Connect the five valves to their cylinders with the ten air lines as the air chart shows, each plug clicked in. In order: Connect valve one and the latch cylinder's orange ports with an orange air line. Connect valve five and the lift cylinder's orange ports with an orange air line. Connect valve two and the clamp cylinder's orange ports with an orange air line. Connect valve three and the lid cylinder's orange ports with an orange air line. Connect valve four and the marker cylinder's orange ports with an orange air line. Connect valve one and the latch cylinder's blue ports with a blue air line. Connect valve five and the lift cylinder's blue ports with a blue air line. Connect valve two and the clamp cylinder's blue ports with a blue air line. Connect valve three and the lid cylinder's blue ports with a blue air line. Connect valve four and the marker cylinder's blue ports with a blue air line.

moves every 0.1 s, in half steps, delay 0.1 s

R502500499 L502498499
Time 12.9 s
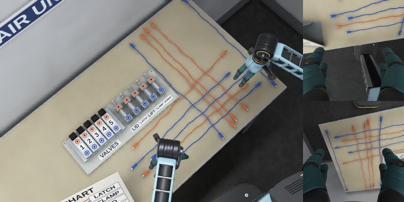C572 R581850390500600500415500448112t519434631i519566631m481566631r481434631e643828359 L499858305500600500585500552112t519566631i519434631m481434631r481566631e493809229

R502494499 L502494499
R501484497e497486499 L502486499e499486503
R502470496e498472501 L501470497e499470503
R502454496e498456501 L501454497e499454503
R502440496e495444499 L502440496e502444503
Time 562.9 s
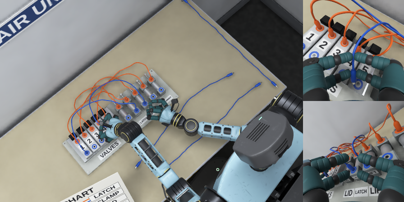C572 R476905378414507551542567561013t519485609i519515609m481514609r481485609e598888337 L428908354437572531531487594000t519508610i519492610m481489609r481511609e511881279

hold
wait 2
L502498499500502504500
L504496500502502508500
L507494500504504514500
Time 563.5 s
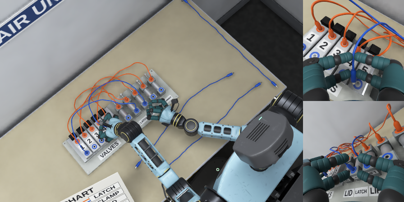C572 R476905378414507551542567561013t519485609i519515609m481514609r481485609e598888337 L428907354437571531531487594000t519508610i519492610m481489609r481511609e510881279

L511492503506508522500
L513490502508510530500
L514488504508512534500
L516490504509512536500
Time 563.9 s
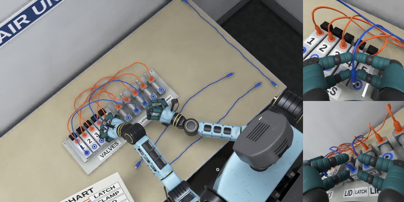C572 R476905378414507551542567561013t519485609i519515609m481514609r481485609e598888337 L428906354431564535536488593000t519508610i519492610m481489609r481511609e513883275

L518490503510512538500
L518492503510512538500
L520492502510514538500
L520492502510514538500
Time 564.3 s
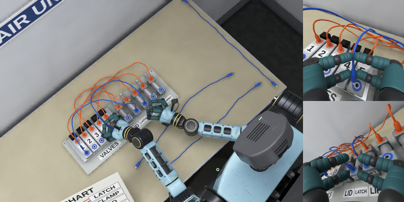C572 R476905378414507551542567561013t519485609i519515609m481514609r481485609e598888337 L431904355422546543544492589000t519508610i519492610m481489609r481511609e517886269

L520492502510514538500
L520492502510512538500
L522494501510512538500
L520496502509512536500
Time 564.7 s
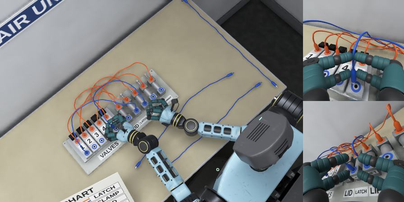C572 R476905378414507551542567561013t519485609i519515609m481514609r481485609e598888337 L433903356418527551552497586000t519508610i519492610m481489609r481511609e522887265

L520498502509512532500
L517500502507510524500
L512498500505508516500
hold
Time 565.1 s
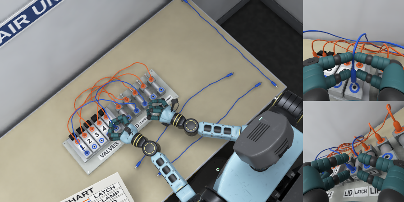C572 R476905378414507551542567561013t519485609i519515609m481514609r481485609e598888337 L436902357418509557557503582000t519508610i519492610m481489609r481511609e526887264

L503498498501502506500
hold
hold
hold
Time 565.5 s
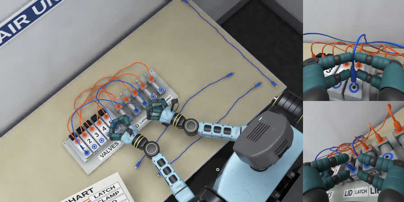C572 R476905378414507551542567561013t519485609i519515609m481514609r481485609e598888337 L437902357419505558558504581000t519508610i519492609m481489609r481511609e524888262

hold
L502502499501500497500
L502508499500500496500
L502512499
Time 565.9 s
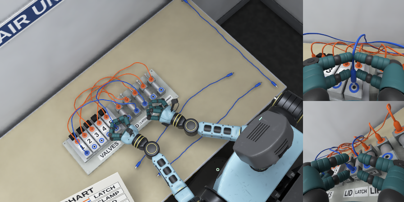C572 R476905378414507551542567561013t519485609i519515609m481514609r481485609e598888337 L437902357419505558558504581000t519508610i519492610m481489609r481511609e524888262

L502514499498500497500
L502512499
L502512499
L502512499
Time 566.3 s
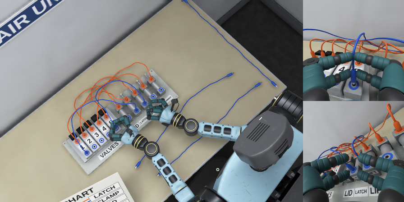C572 R476905378414507551542567561013t519485609i519515609m481514609r481485609e598888337 L437904357419507558559503581000t519508610i519492610m481489609r481511609e524888262

L502510499
L502508499
L502508499
hold
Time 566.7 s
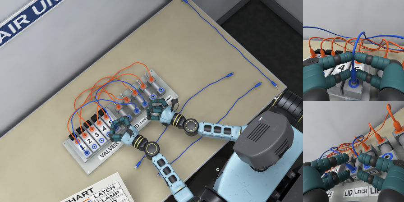C572 R476905378414507551542567561013t519485609i519515609m481514609r481485609e598888337 L437906357419507558558503581000t519508610i519492610m481489609r481511609e523888262

hold
hold
hold
hold
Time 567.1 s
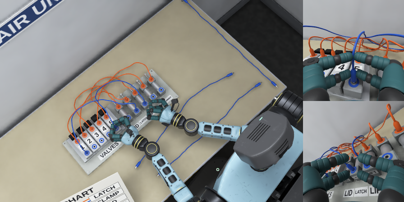C572 R476905378414507551542567561013t519485609i519515609m481514609r481485609e598888337 L437906357419507558558503581000t519508610i519492610m481489608r481511609e523888262

Lt500490492i500514489m500513491r500487490
Lt500486487i500519482m500519484r500481483
Li500520481m500519483r500481482
L502500499
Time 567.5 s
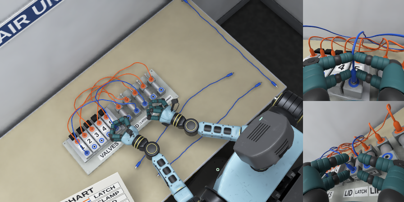C572 R476905378414507551542567561013t519485609i519515609m481514609r481485609e598888337 L437906357419507558558503581000t519507609i519493609m481490608r481511609e523888262

Li500517484r500481482
hold
L502504499
L502506499
L502512499
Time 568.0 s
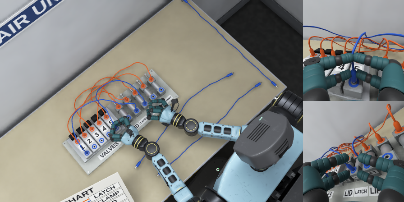C572 R476905378414507551542567561013t519485609i519515609m481514609r481485609e598888337 L437906357419507558558503581000t519505608i519495607m481490608r481511609e523888262

L502516499
L502520499
L502522499
hold
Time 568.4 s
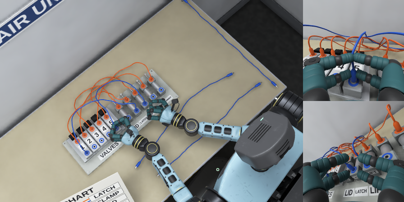C572 R476905378414507551542567561013t519485609i519515609m481514609r481485609e597888337 L437908357419507558558503581000t519505608i519495607m481490608r481511608e522887262

hold
L500510500
L500506500
hold
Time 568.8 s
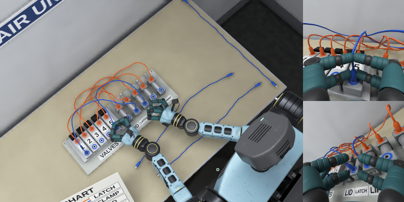C572 R477905377414507551542567561013t519485609i519515609m481514609r481485609e597888337 L437908357419507558559503581000t519505608i519495607m481490608r481511608e521887262

hold
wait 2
L502502499
L502498499
hold
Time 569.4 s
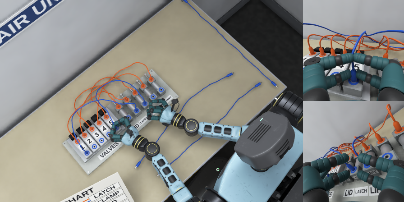C572 R476905378414507551542567561013t519485609i519515609m481514609r481485609e597888337 L437908357419507558559503581000t519505608i519495607m481490608r481511608e522887262

L502496499
hold
hold
hold
hold
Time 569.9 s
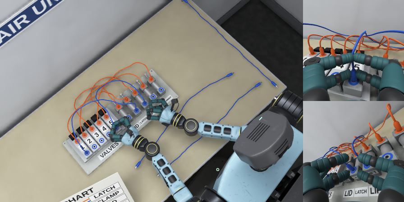C572 R476905378414507551542567561013t519485609i519515609m481514609r481485609e598888337 L437908357419508558559503581000t519505608i519495607m481490608r481511608e522888262

hold
R502494499504498500500 Lt500490491i500515486m500517485r500482484
R503488498510496501500 L503496498t500497496i500507494m500510493r500490492
R505478497520490502500 L509496495t500506500i500495500m500500499r500500499
R507470496529484502500 L515494489t500509502i500491502m500496501r500504501
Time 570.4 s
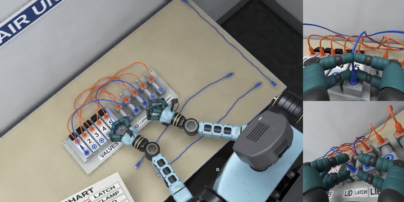C572 R476904378414506550541565564013t519485609i519515609m481514609r481485609e598888337 L437908357419507558559503581000t519506608i519494607m481490608r481511609e522888262

R509462492539478500500 L530488480t500509501i500490502m500496500
R511458487547474498500 L543484471t500506501m500496500
R515460482551472496500 L550482467t500502500i500497500m500498500
R517468481553472492500 L547480469501500502500t500499500i500500501
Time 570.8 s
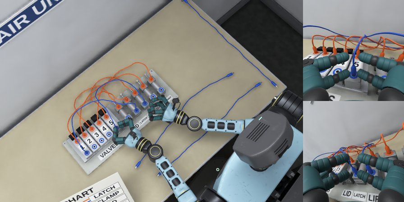C572 R477899376409497541534552578013t519485609i519515609m481514609r481485609e602888345 L440906354419507558559503581014t519516609i519485609m481486609r481515609e527888259

R520474482554474490500 L536474486502510508500i500501500m500501500
R522480485555476487500 L525468504503522517500
R523486492555482483500 L522468515501536522500
R526490497555486480500 L527472515497548527500
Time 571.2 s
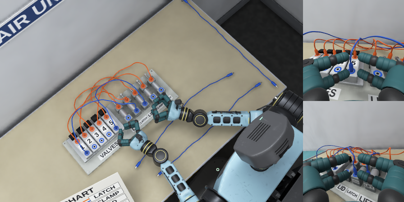C572 R480894373403493524522520595013t519485609i519515609m481514609r481485609e608887354 L447902352423503564564506577013t519515609i519485609m481486609r481515610e531888253

R530490508555492480500 L535484508490554527500
R534490520556498477500 L541496499481556527500
R541492534555504475500 L547502498473552529500
R548496548554510474500 L552500502468548532500
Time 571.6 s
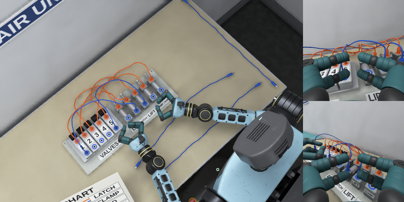C572 R485893375402498518519487597013t519485609i519515609m481514609r481485609e614887352 L453899354444497583581521555013t519515609i519485609m481486609r481515610e516886241

R558504561551512468500 L552494507464542537500
R567510572547512466500 L551490512463538540500
R578520580542510460500 L544490512459534542500
R587526584536504454500 L536494507457532538500
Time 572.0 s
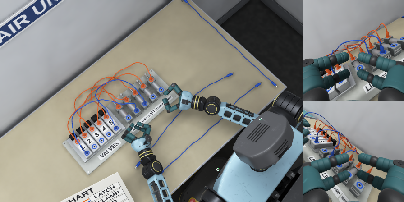C572 R494894385404509525518456588013t519485609i519515609m481514609r481485609e617887341 L462899355464506593584547529013t519515609i519485609m481486609r481515610e510883234

R593530582528498449500 L529502497453532534500
R599530579522492446500 L524512489449532527500
R601530571514488444500 L518516483445530517500
R601528564507486443500 L514520480442528508500
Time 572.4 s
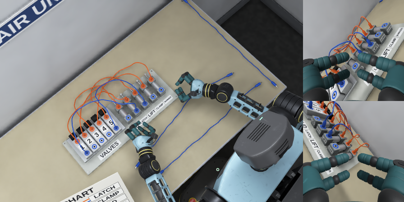C572 R509899398409532526501439579013t519485609i519515609m481514609r481485609e623885342 L467900355479526594576566499013t519514609i519485609m481486609r481515610e515885236

R601526555501486442500e545478571 L511520475439522498500
R600524549496486440500e539474572 L509518472438516492500
R600524542493488439500 L503514466437508487500
R600524537490490439500 L499512459436500486500
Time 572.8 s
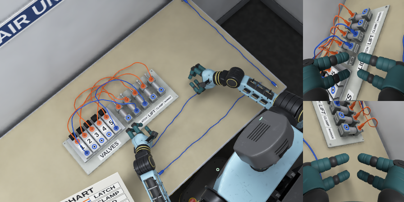C572 R524904406420556521479441578013t519485609i519515609m481514609r481485609e631882352 L469903352489552585573562471013t519514609i519485609m481486609r481515610e510884238

R598530534488492440500 L493512451436492486500
R596536530487496438500 L490514446435486487500
R593542525486496439500 L488520440436482488500
R590548520486498439500 L488528435436482488500
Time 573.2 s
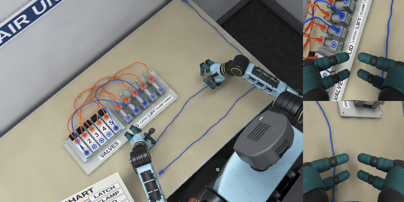C572 R542910412446583512455459579013t519485609i519515609m481514609r481485609e636877363 L468907343492581558579540454013t519514609i519485609m481486609r481515610e502882243

R590552515486498439500 L491544429436484488500
R589554514486500439500 L498558425436486486500
R582548510486500443500 L505568424441490486500
R571540508487502450500 L508570429448492486500
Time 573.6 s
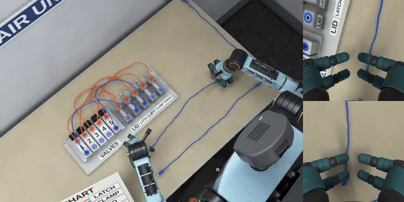C572 R558919415476597505444482581013t519485609i519515609m481514609r481485609e636872372 L467915331494597525585518451013t519514609i519485609m481486609r481515610e497881247

R555530503490500462500 L508558442461496488500
R538518501494500473500 L507540457472498491500
R522510499495500484500 L504522475
hold
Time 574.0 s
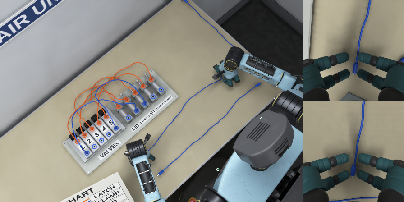C572 R566924416495600500442497581013t519485609i519515609m481514609r481485609e635870377 L468923322500600505587503451013t519514609i519485609m481486609r481515610e495880249

hold
hold
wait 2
R498502501501510502500 L502504496500506500500
R498506504501518502500 L504508495500512500500
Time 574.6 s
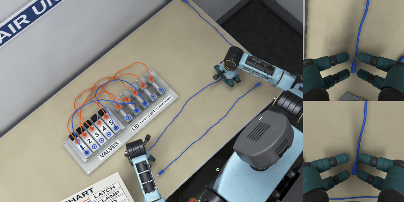C572 R568925416499600499442500582013t519485609i519515609m481514609r481485609e634870378 L468925321501600502587500451013t519514609i519485609m481486609r481515610e495880249

R497510506501524502500 L506512494500518500500
R498512508500524500500 L506514494500520500500
R499514505500518500500 L504516495
R499518503 L502520496
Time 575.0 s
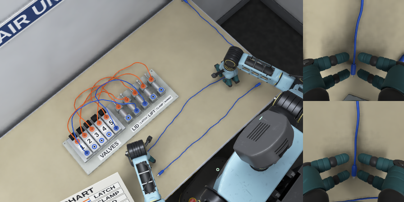C572 R567926417498600499452500588013t519485609i519515609m481514609r481485609e633871377 L468926320501600501583500444013t519514609i519485609m481486609r481515610e495880248

R500520500 L501522497
R501520497 L501520497
R501518497 L502518496
R500514500 L502514496
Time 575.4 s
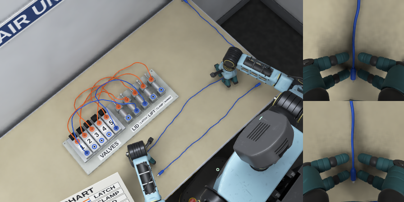C572 R567930418498600499456500590013t519485609i519515609m481514609r481485609e632872377 L469930320501600501581500441013t519514609i519485609m481486609r481515610e495880248

R499510503 L504510495
R498508504r500500501 L506510494
R498508504m500501501 Lm500499501
hold
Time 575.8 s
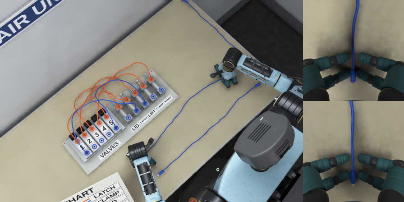C572 R567931418498600499455500590013t519485609i519514609m481514608r481485608e631873377 L469931320501600501581500441012t519514609i519486609m481486608r481514608e496880248

Rm500502502r500500502 Lt500501501m500499502
Lr500502502
Ri500501501 Li500500501
Rt500500501 Lr500503502
Rt500505501i500496501m500496502r500504502 Lt500496501i500504501m500504502r500497502
Rm500496501r500504501 Lm500504501r500496501
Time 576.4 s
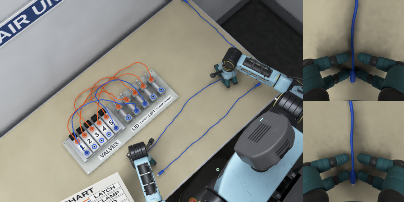C572 R567931418498600499456500590012t519485609i519514609m481513608r481485608e631873377 L469931320500600502581501441012t519514608i519486609m481485608r481513608e496880248

R499508503500500500500t500505500i500495500m500496501r500504501 Lt500496500i500505500m500504501
Rt500505500i500495500m500501501r500499501 Lt500495500i500505500m500498501r500501501
Rt500505500i500495500 Lt500495500i500505500
Rt500505500i500495500 Li500505501
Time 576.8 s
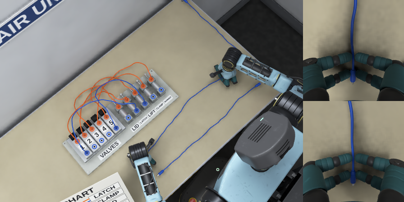C572 R567931419498600500456499590001t519491609i519509609m481511608r481487608e631873377 L469931319500600501581500441002t519509609i519491609m481487608r481511608e496880247

Rt500505500i500495500r500499501 Lt500495500i500505500
Rt500501500i500499500m500500501 Lt500495500i500505500m500499501
Rt500502498i500497498m500497499r500503499 Lt500499499i500502499m500502500r500498500
Rt500503497i500494496m500494497r500505497 Lt500497498i500505497m500505498r500495498
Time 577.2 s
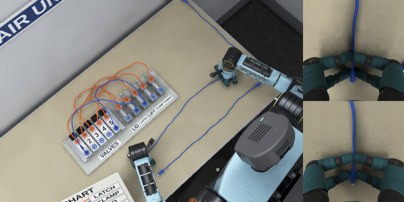C572 R566931419498600500456499590000t519494610i519508610m481512609r481487609e631873377 L469931319501600502581500441000t519506609i519492609m481486608r481512608e496880247

Lt500497497i500506496m500506497r500494497
R501506497 L502508499
R501502497m500496498 L502504499r500496498
R501500497 L502500499
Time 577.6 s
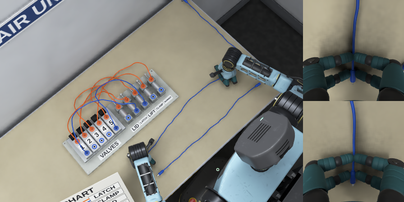C572 R566931419498600500456499590000t519494609i519508609m481510608r481487608e631873377 L469931319501600502581500441000t519506609i519493609m481487608r481510608e496880247

R501494497 L502496499
R501488497 L502490499
R502480499 L501482497
R502474499 L501476497
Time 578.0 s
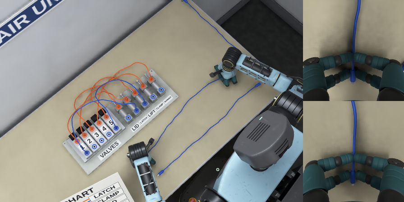C572 R566930419498600499456500590000t519494609i519507609m481510608r481487608e631873377 L469930320501600501581500441000t519506609i519493609m481488608r481511608e496880247

R501472497 L501474497
R501474497 L501474497
R501480497 L501480497
hold
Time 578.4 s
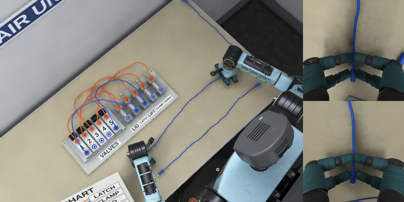C572 R567927419498600499456500590000t519494609i519507609m481510608r481487608e632872377 L469927319501600501581500441000t519506609i519493609m481488608r481511608e495880247

hold
hold
hold
R499486498501502502500 L501488502503498501500
R499474498499502503500 L501474506505494501500
